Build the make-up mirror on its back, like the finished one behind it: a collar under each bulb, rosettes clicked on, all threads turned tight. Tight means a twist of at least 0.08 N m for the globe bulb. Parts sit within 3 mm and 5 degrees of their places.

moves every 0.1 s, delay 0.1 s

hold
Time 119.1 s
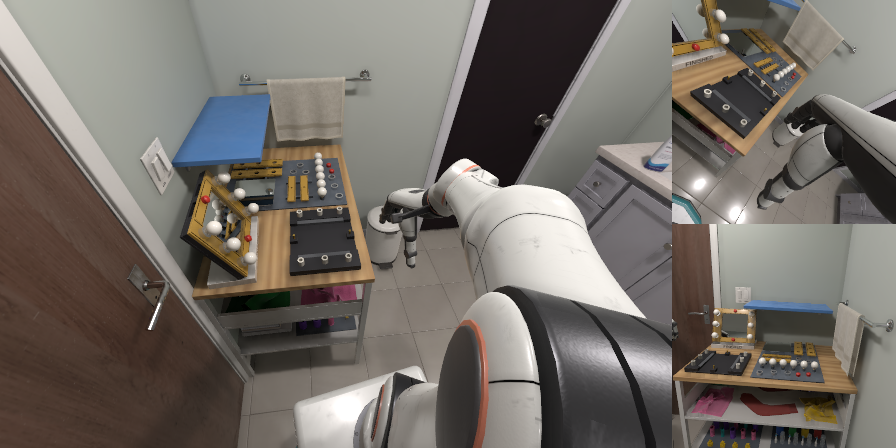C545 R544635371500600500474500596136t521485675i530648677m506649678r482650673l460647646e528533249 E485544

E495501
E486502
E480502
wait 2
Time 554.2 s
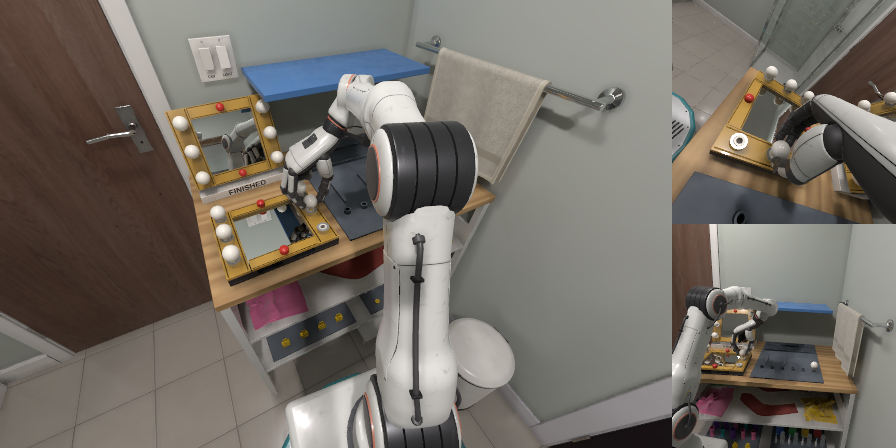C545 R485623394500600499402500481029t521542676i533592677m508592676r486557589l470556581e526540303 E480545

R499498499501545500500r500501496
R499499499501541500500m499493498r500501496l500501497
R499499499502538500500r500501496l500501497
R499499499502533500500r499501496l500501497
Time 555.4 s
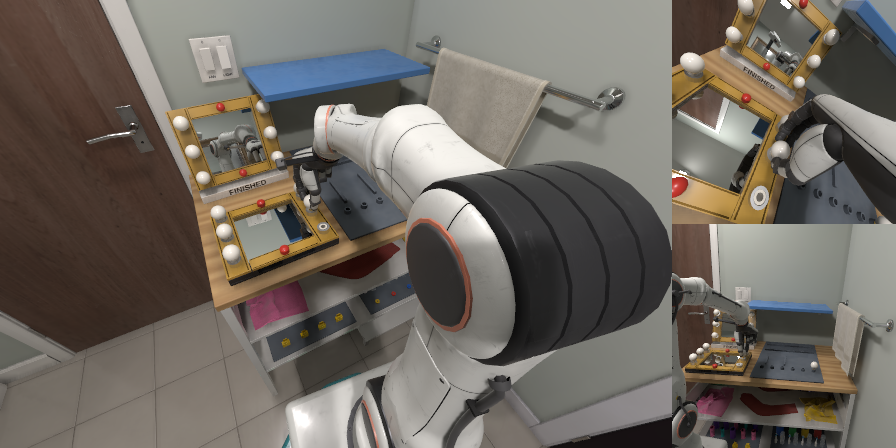C545 R485623395500600499462501593029t521541676i533591678m508591677r486561579l469560572e529532270 E480545

R500499500500522499500
R500499500500522499500
R501499501500522499500
R501499500500525499500
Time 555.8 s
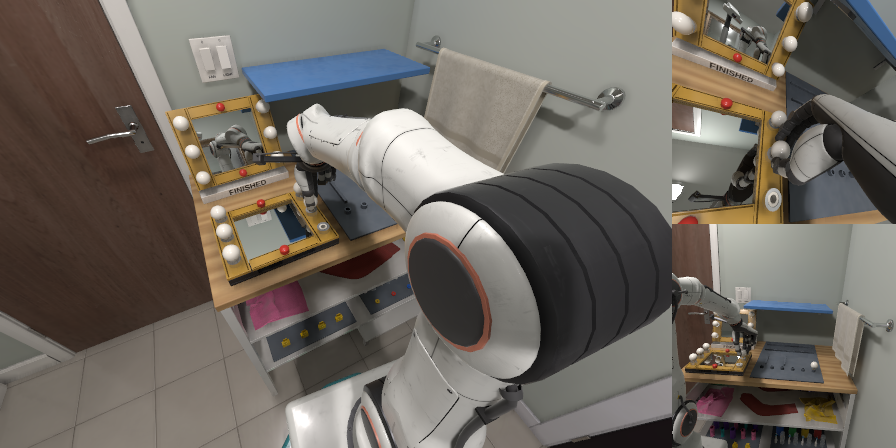C545 R485623394499600499499501600029t521541676i533591678m508591677r486561579l469560572e528532270 E480545

R501499501500531499500
R501499501500535499500
R501499501500540498500
R502499501500545498500
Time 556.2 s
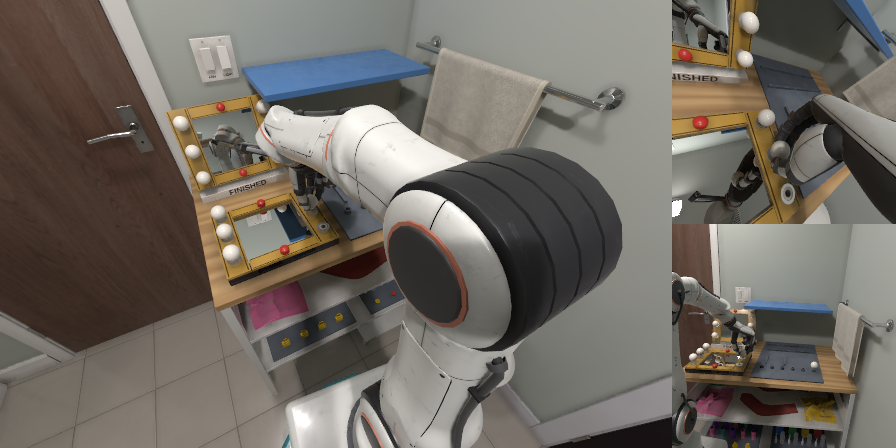C545 R485623395499600500539501592029t521541676i533591678m508591677r486561579l469560572e525532274 E480545

R502499501500543499500t501511498i499495499m500497499
R502499501499537499500t499500500i500501500m500501500
R502499500499526499500t500499500
R502499500499512499500t500499500i500502500m500502500
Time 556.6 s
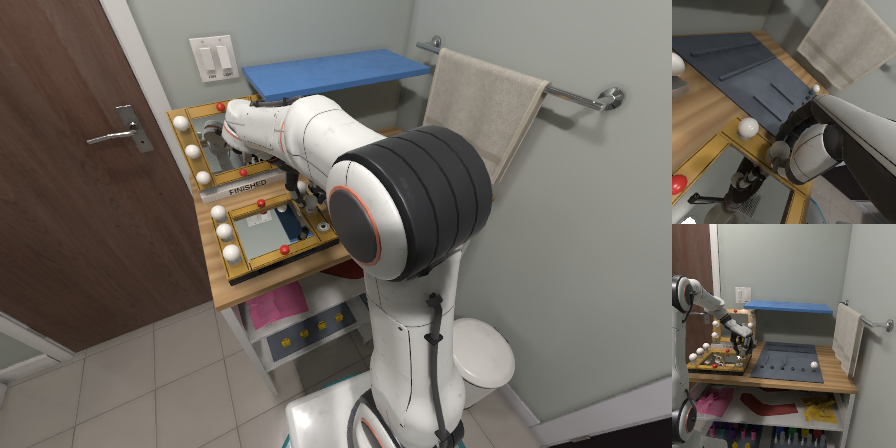C545 R485623395499600501586500552031t521539677i533592678m508591677r486561579l469560572e515536288 E480545

Rt501499500i500503500m500502500
Rt501499499i500503500m500503500
Rt501494499i500507500m500507500r500498505l501498504
Rt501493500i500506500m500507501l500499505
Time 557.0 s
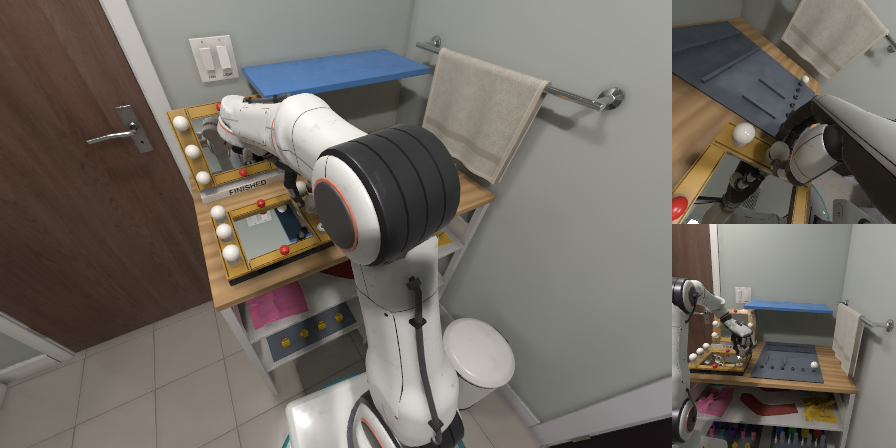C545 R485623395500600500591500542036t521537676i533595678m508594677r486561579l469560572e513537292 E480545

Ri500505500r500497509l501497508
Rt500499500r500499506l500499505
R500499499500494500500t500501500r500500505l500500504
R500499499500481500500m501501500r500500503l501500502
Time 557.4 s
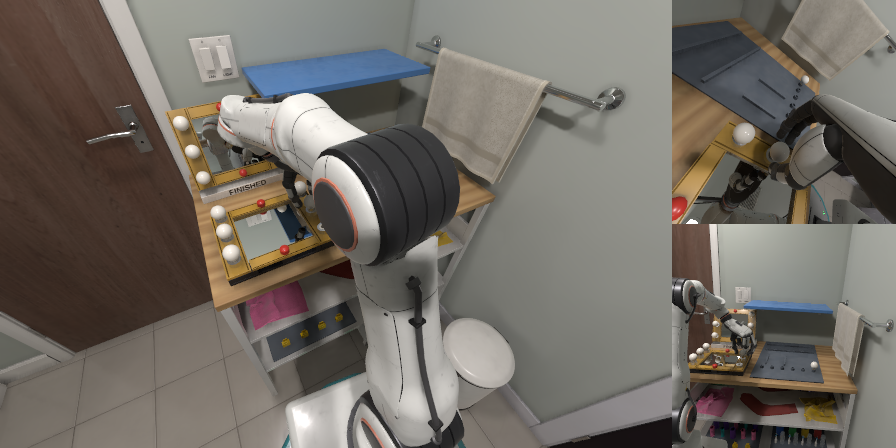C545 R485623395500600500590500544049t521531676i534601678m508601678r486558589l469557580e513537291 E480545

R501499499500468501500r500500503l501500502
R501498499500459501500r500500503
R501498499501456501500r500499502l500499502
R501498499501459501500r500499502
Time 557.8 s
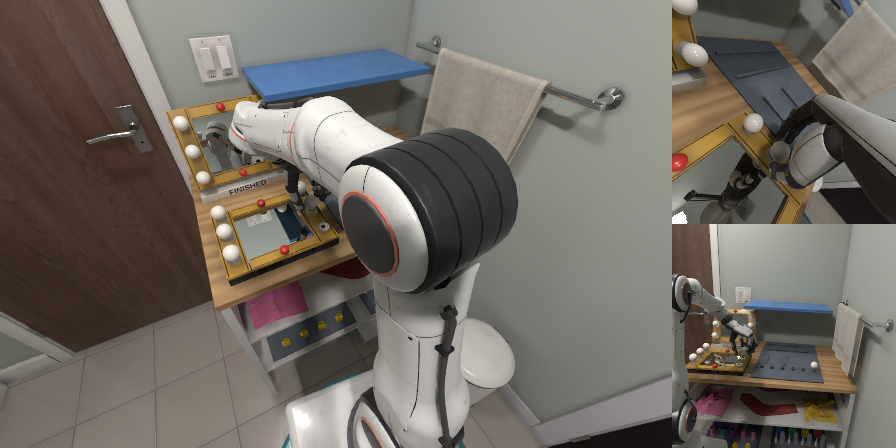C545 R485623395501600498557501582049t522531676i534601678m509602678r486558593l469557583e523533278 E480545

R501498499501463501500
R500498499501468502500l501499501
R501498499501473502500
R501498500501477501500
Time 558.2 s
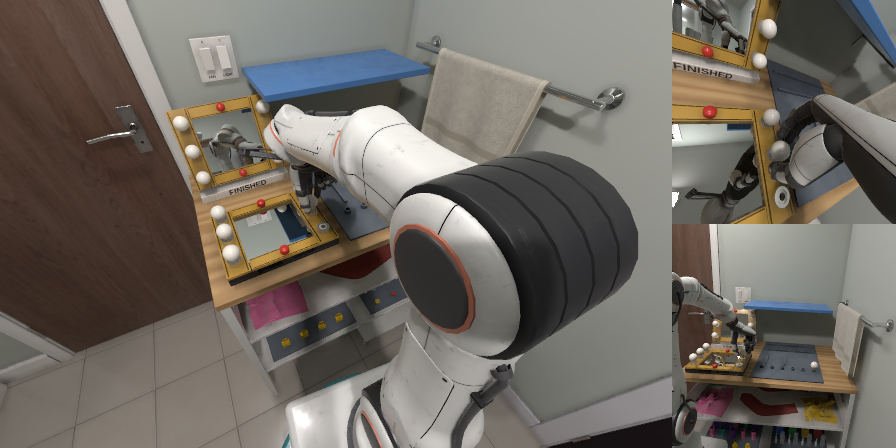C545 R484623395501600498512501599049t522531676i534601678m509602678r486557594l469556584e527532271 E480545

R501499500501478501500
R501499500501478502500
R502499500501479502500
R502499500500479501500
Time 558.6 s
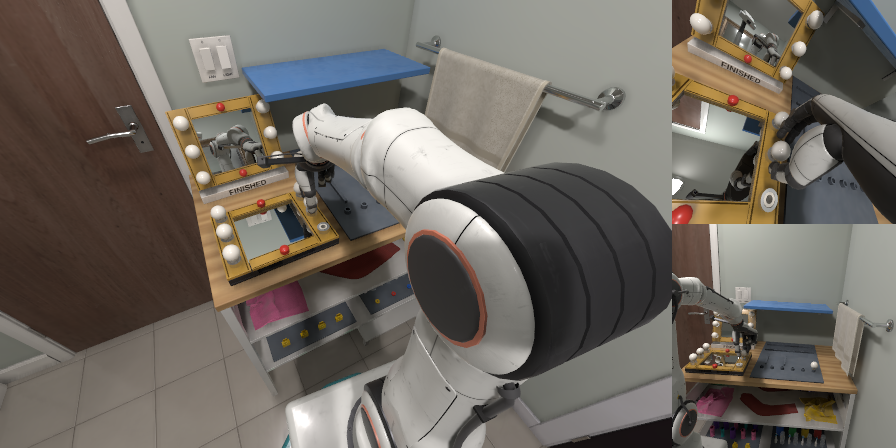C545 R484623395501600500473501596049t522531676i534602678m509602678r486557594l470555585e529532270 E480545

R501499499500479501500
R500498500500479501500
R500499500500478501500
R501499500500475501500
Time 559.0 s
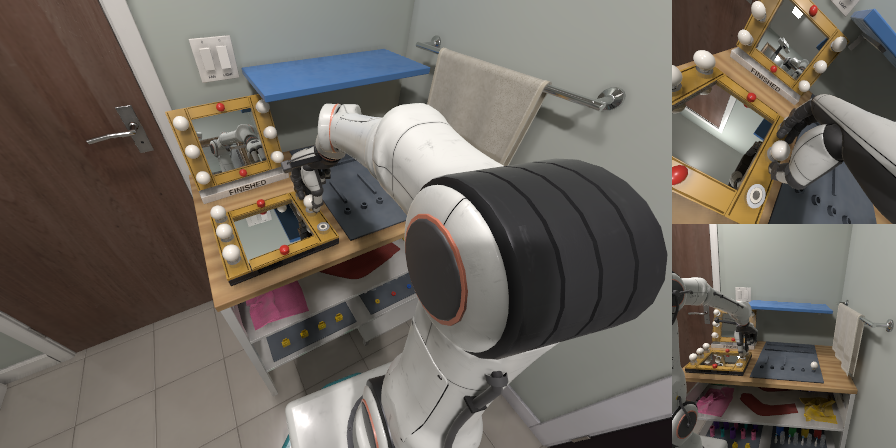C545 R485623395501600500447500585049t522531676i534601678m509602678r486557594l470555585e528532272 E480545

R501499500500473501500
R500499500499473501500
R500500500499469501500
R501499499499465501500
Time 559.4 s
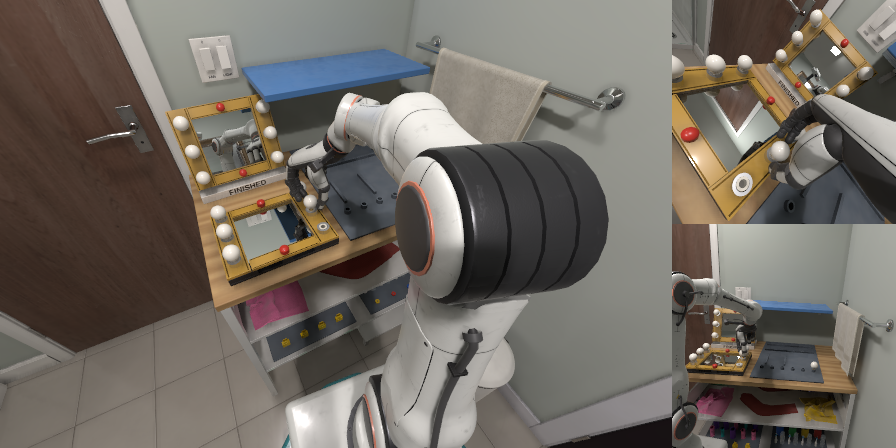C545 R484623395501600501415500553049t522531676i534602678m509602678r486557594l470555585e528533284 E480545

R501499499498461501500t500502500i500497500m500497500
R501500500498457501500t500503500i500499500m500498500r500500499
R501500500498455501500t500501500i500499500m500498500r500500499
R500500500498460500500t500505500i500495500m500494500r499500500
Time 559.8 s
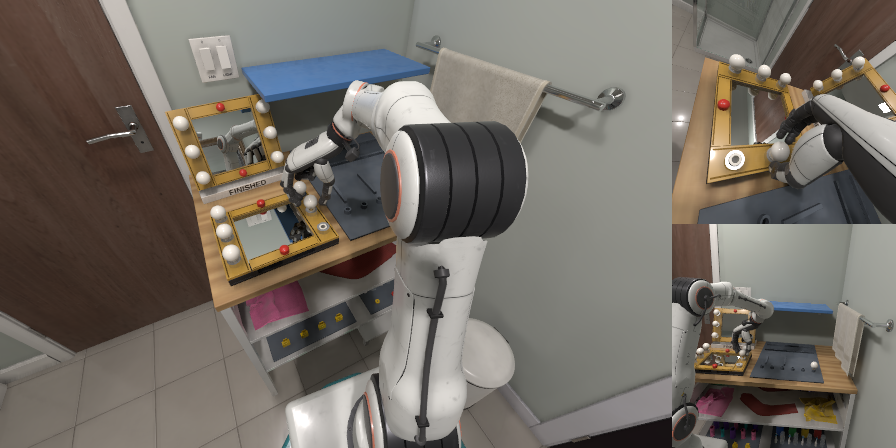C545 R485623394500600502400500502045t522533676i534600678m509600678r486557594l470555585e527537297 E480545

R500500500498468500500t500510500i500489500m500488500r500500501
R500500499498483500500t500510500i500489500m500494500
R500500499498497499500t499497500i500495500m500494500
R500500499499512499500t500504498i499499499m499497498r500500499
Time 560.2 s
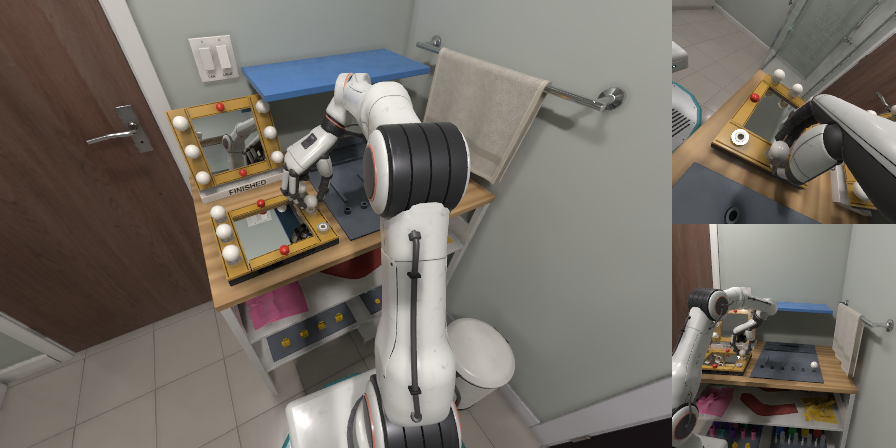C545 R485623394499600501410500457033t522538677i534592678m509592679r486557594l470555585e525544311 E480545

R500500499499525500500t501514496i499495498m499493497r500500496l500501497
R501499499500537500500t502523494i499492497m499492496l501501496
R501499499501544500500t502523494i499491497m500491496r500500496
R500498498501545500500m500491497r500500496l501501496
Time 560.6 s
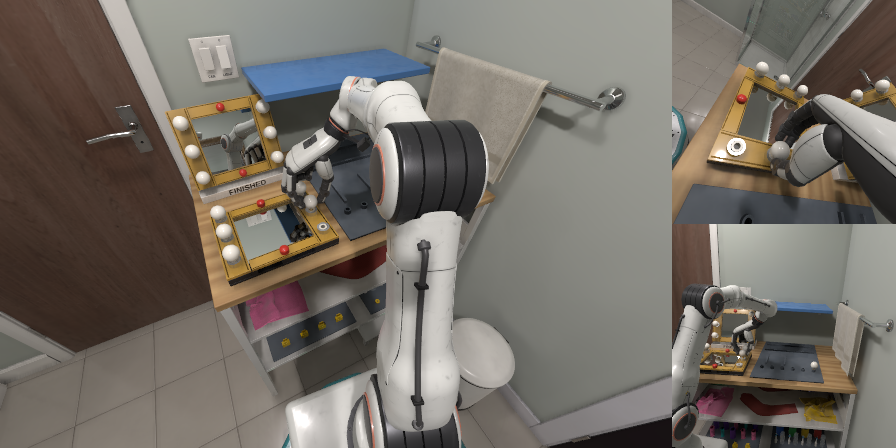C545 R484623394501600499401501489030t521539676i534591678m509590677r486557591l470556582e526540303 E480545

R500498498501542500500r500500496
R500498499502538500500r500501496l501501497
R500498499502533500500t504522495r500501496l500501497
R500499499502529500500
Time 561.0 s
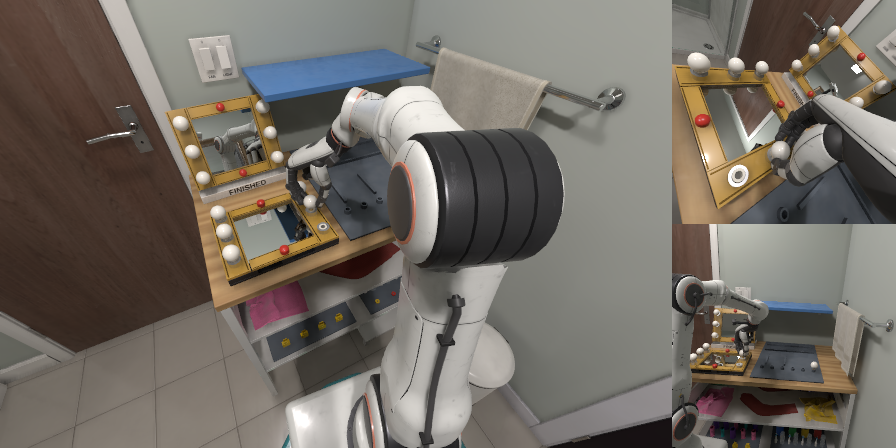C545 R485623395500600498417501555030t521539676i534591677m509590677r486557586l470557577e528533281 E480545

R500499499502528500500i498491498r499501496l500501497
R500499499501526499500
R500499499501523499500t503521494r500501497l500501497
R499499499501522499500r500502498
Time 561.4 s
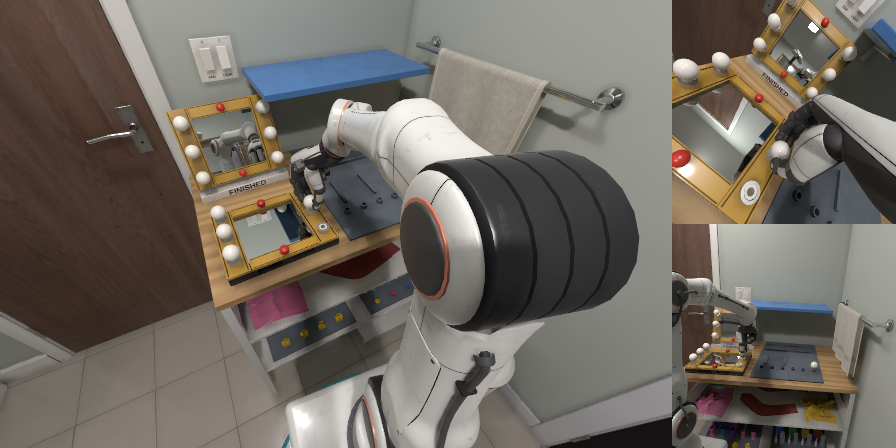C545 R485623395500600499442501581030t522540676i534592678m509590678r486558582l470558574e528532274 E480545

R499499499501521499500
R500499499501521500500
R500499499501522500500r499502499
R500499500500522499500
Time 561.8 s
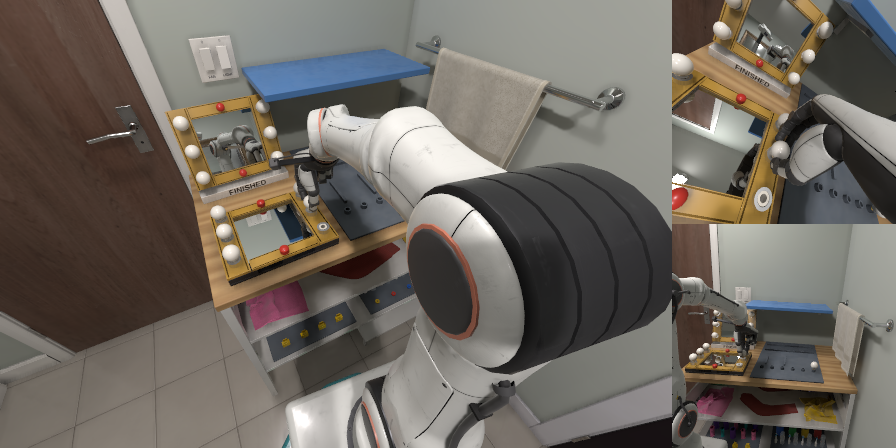C545 R485623395499600500475500597030t522540676i534592678m509590678r486560580l469559572e529532269 E480545

R499499500500522499500
R499499500500522499500
R500500500500524499500
R500499500500530499500
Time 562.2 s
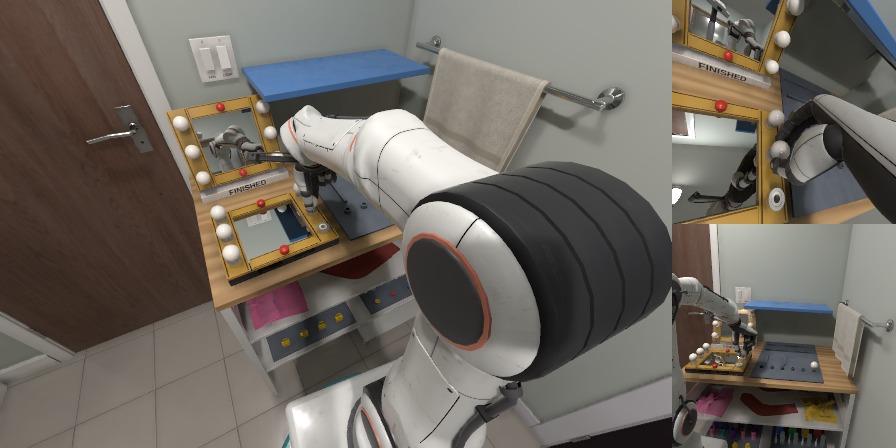C545 R485623395499600500504500600030t521540676i534592678m509590678r485561579l469559572e528532270 E480545

R500499500500535499500
R500499501500540499500
R500499501500545498500
R500499501499544498500t501511497i499495498m500495498
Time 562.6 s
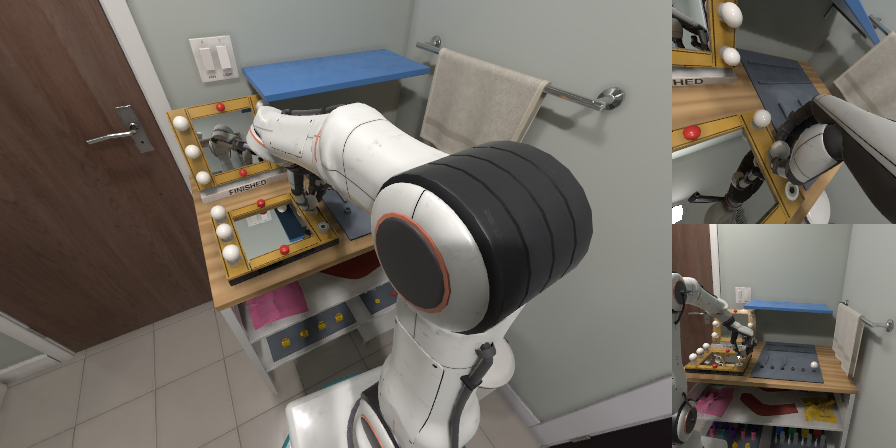C545 R485623395499600500553501585030t522540676i534592678m509590678r485561579l469559572e523533278 E480545

R501499501499537499500t500501500i500501500m500500501
R501499500499526499500t500499500m500501500
R501499500500512499500t501499500i500502500m500502500
R501499500500503500500t501499500i500502500m500502499
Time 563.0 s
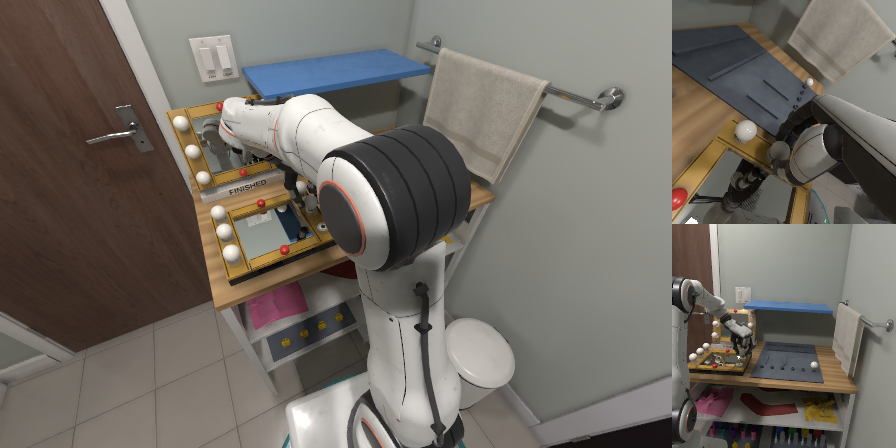C545 R485623395500600500589500545033t521538677i534593678m509591679r485561579l469559572e513537291 E480545

Rt501498500i500503500m500503500
Rt500493500i500507500m500509500r500497504l501498504
Ri500507500r501496505l500498505
Rt500497500r500498508l501497505
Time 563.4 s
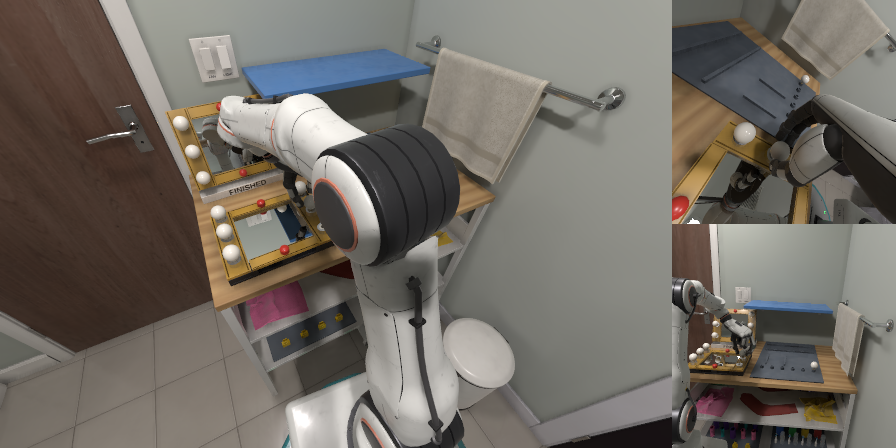C545 R485623395500600500591500542044t522533677i534598678m509598678r486559582l469558574e513537292 E480545

Rr500499505l501499506
R501499499500493500500r500500504
R501499499500481500500r500500503l500501504
R501499499500469500500r500500503l500500503
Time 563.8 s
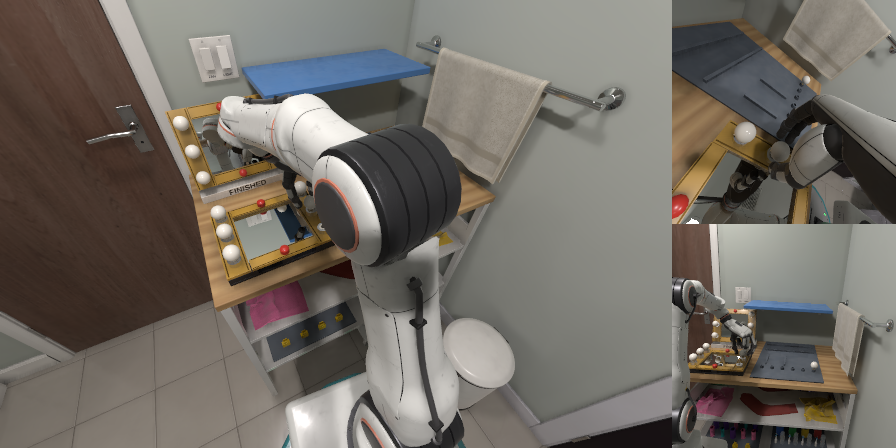C545 R485623395500600500589500546049t522531677i534602678m509602678r486557588l469556581e514537291 E480545

R501498499500459500500r500500503
R501498499500456501500r500500503
R500498499501459501500l501499501
R500498499501463502500
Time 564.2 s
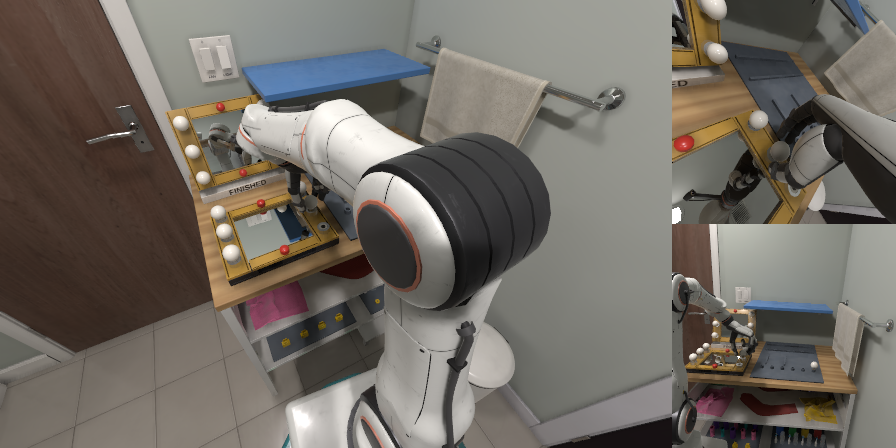C545 R485623395501600498550501587049t522531677i534602678m509602678r486557592l469556584e523533278 E480545

R501498499501467502500
R502498500501474501500
R501498500501477501500
R501499499501478502500
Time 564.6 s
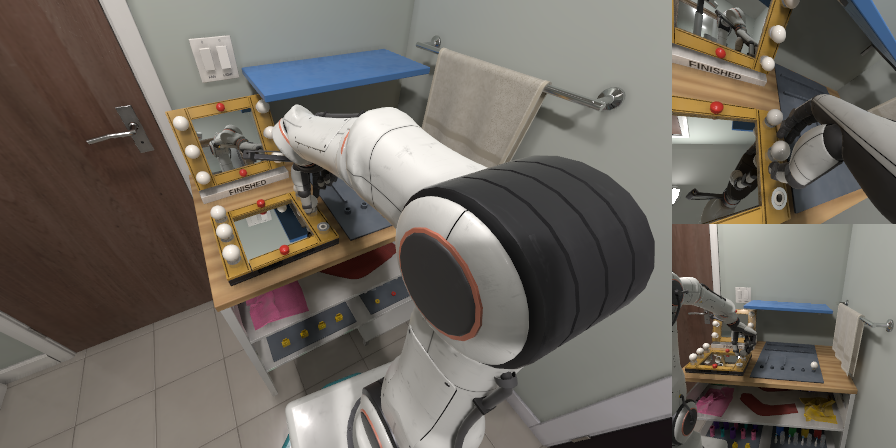C545 R484623395501600499503501600049t522531677i534602678m509602678r486557593l470555584e528532271 E480545

R501499499501479502500
R501499500501479501500
R501499500500479501500
R501499500500479501500
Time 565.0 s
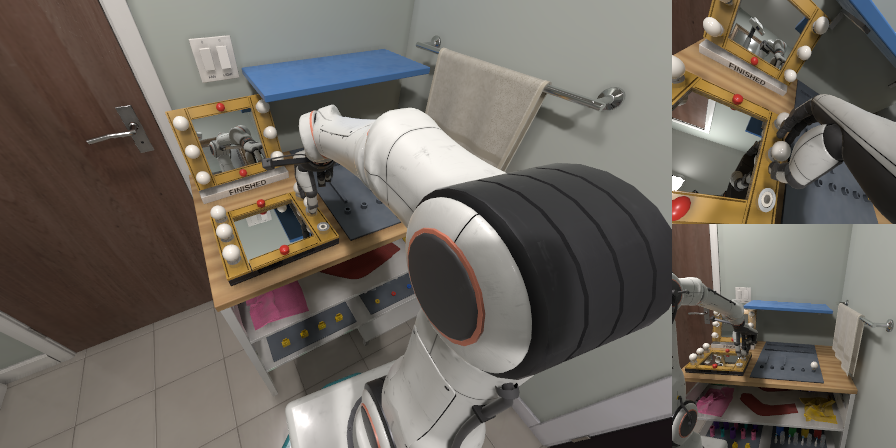C545 R484623395501600500470500595049t522531677i534602678m509602678r486557593l470555584e529532270 E480545

R501498500500479501500
R501499500500478501500
R501499500500476501500
R500499500500474502500
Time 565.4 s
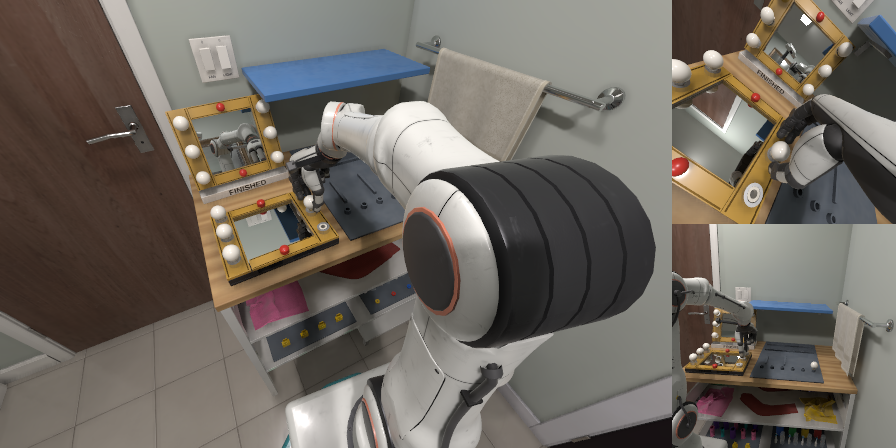C545 R484623395501600500441501581049t522531677i534602678m509602678r486557593l470555584e528532273 E480545

R500499500499473502500
R501500500499470501500
R501500499499466500500
R501499499499463501500t500502500i500498500m500498500
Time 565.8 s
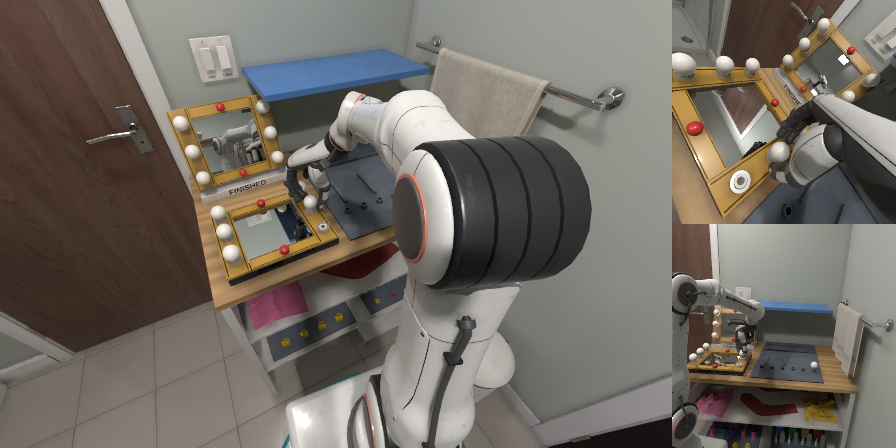C545 R484623395500600501413500549049t522531677i534602678m509601678r486557593l470555584e528533283 E480545

R501499500499457501500i500499500m500499500
R501500500498454500500t500501500m500499500
R500500500498459500500t499505500i500495500m500494500
R500500499498466500500t499511500i500489500m500489500
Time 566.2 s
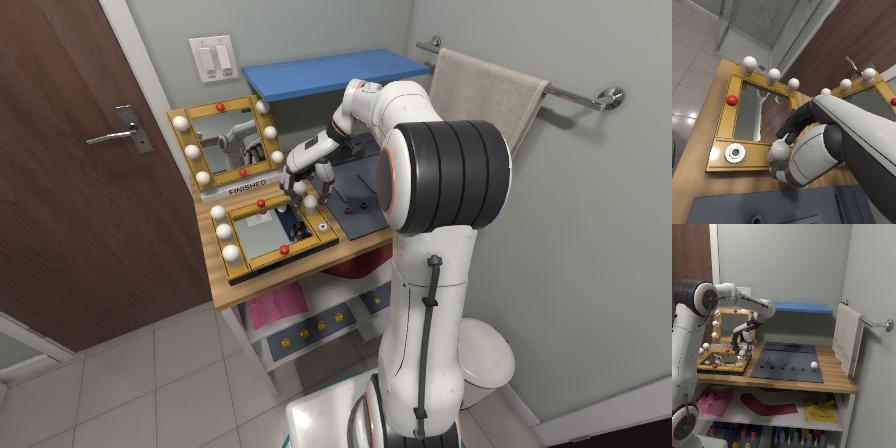C545 R484623394500600502402500481046t522533677i534600678m509600678r486557593l470555584e526541306 E480545

R501500499498479500500t500511500i500489500m500489500
R501500499498494500500t500503499i500500499m500499499
R500500499498510499500t501510497i499500499m500498498r500500496l500501497
R500500499499523499500t501518494i499496498m500494496l501501496
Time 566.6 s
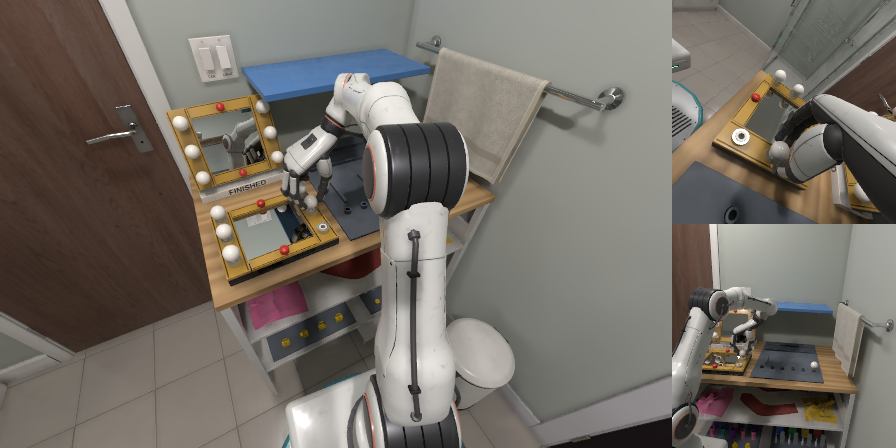C545 R485623394499600501410500457032t521539677i534592678m509592678r486557593l470555584e525544311 E480545

R500499499500535500500t502519494i499494498r500500496
R499499498500543500500t502520495i499491498m500490497r500500496l501501496
R499498498501544500500r500500496
R499498498502543500500r500501496l501501497
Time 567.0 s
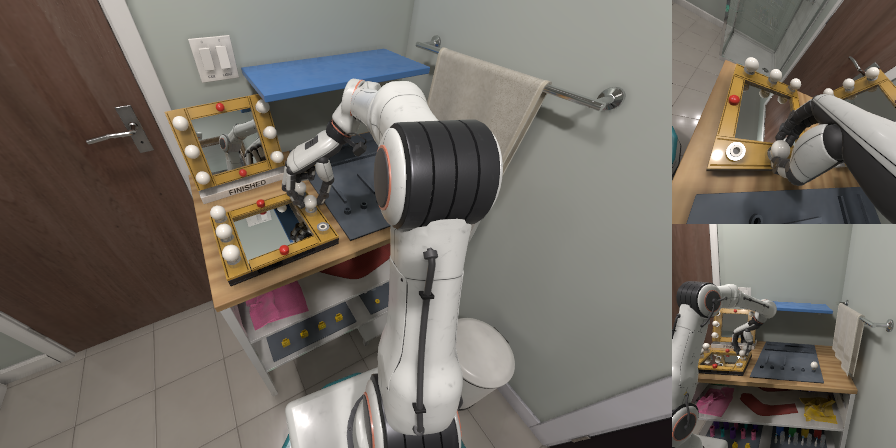C545 R485624395501600499400501503029t522541676i533592677m509592677r486557588l470556580e527538299 E480545

R499499498502539500500i499493498r500501496l500501497
R500499499502533501500r500501496l500501497
R500499499502529500500
R499499499501528499500t501521494r499501497l500501497
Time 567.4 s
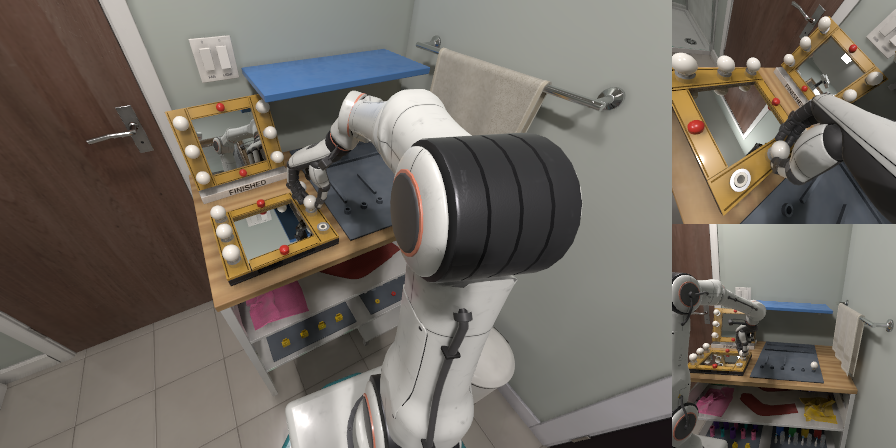C545 R485624395500600499422500562029t522541676i533591677m509591677r486558583l470558575e528533279 E480545

R499499499501527499500
R500499499501524500500
R500499499501522500500r500502499
R499499500501521499500
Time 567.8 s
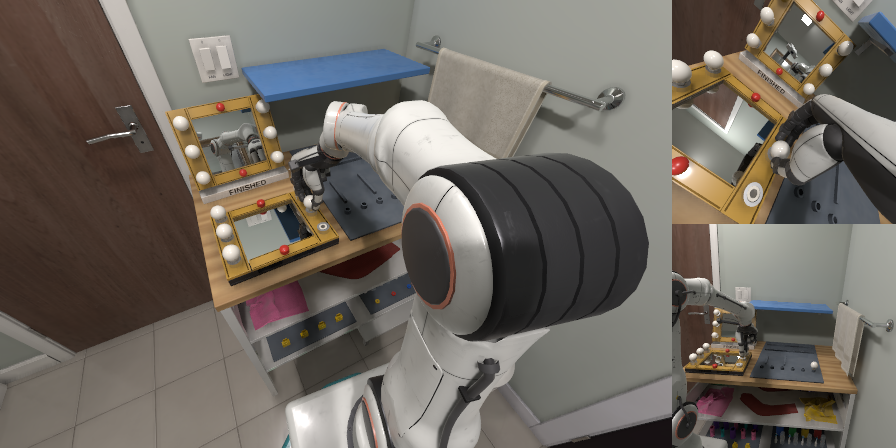C545 R485624395500600499447501585029t521541676i533591677m509592677r486559580l469559573e528532273 E480545

R499499500501521499500
R500499500501522499500
R500499500501522499500
R500499500500522499500
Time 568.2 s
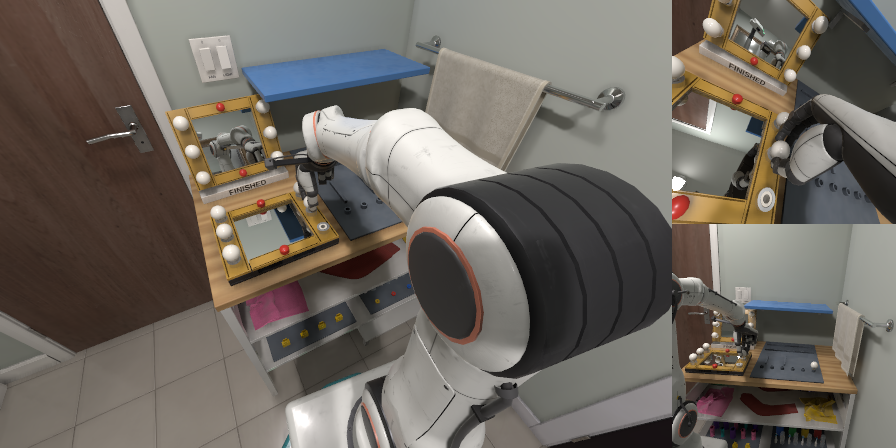C545 R485624395500600499482500598029t521541676i533591677m509592677r486560580l469559572e529532269 E480545

R500499500500521499500
R500499500500523499500
R500499500500529499500
R500499501501535499500
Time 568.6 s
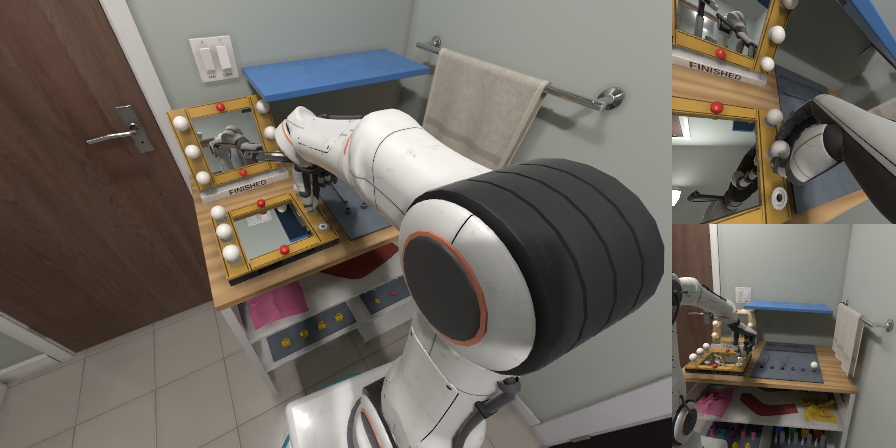C545 R485624395500600499511501599029t521541676i533591677m509592677r486560580l469559572e528532271 E480545

R501499501501540499500
R501499501500544499500
R501499501499545499500t501512497i499495499m499495498
R501499501499539499500t500502500i500499500m500499500
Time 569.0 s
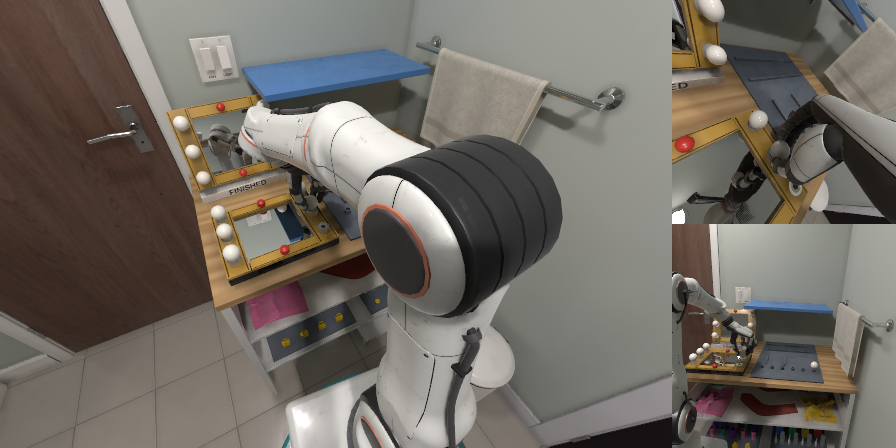C545 R485624395499600500565500576029t522541676i533591677m509591677r486560580l469559572e521533281 E480545

R501499501500528499500t500499500i500501500m500501500
R501499500500514499500t500499500i500502500m500502500
R501499500499505499500t500499500i500503500m500502500
Rt501499500i500503500m500503500
